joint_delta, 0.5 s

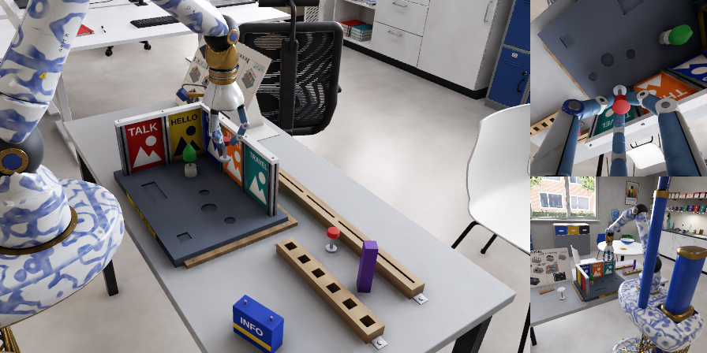R joints 2 25 13 105 -6 51 -17, 503 67 201, 1 1 -100, 86 51 1, 21, tips 0 -16 146, 19 10 146, -16 10 146. Torso joints 575. Base. Camera 42 -822 735, 46 71 -54, 85 -53 2

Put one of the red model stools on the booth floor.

R419566491578472357598485t500510495i487493494m514493493 B500500500
